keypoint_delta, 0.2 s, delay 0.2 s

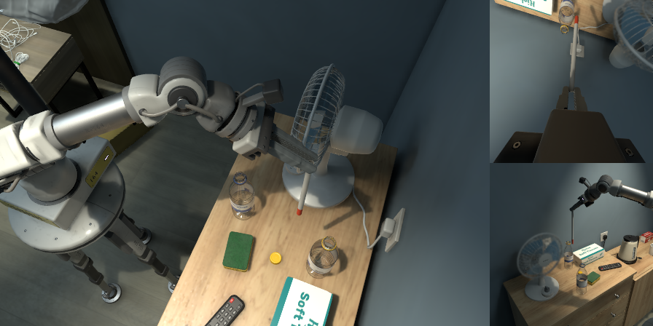R 83 562 318, 75 65 -13, 17 0 98, 10. Camera 1032, -3 87 49, 100 4 0

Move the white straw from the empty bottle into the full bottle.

R555505455501499500501499491
